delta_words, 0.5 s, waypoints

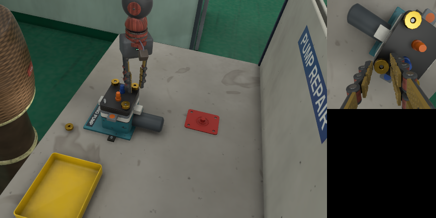R -40 586 698, 0 100 0, -93 0 -35, 32. Camera 737, 7 71 70, 100 -10 0

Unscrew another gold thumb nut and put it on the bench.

R right 0 cw 64
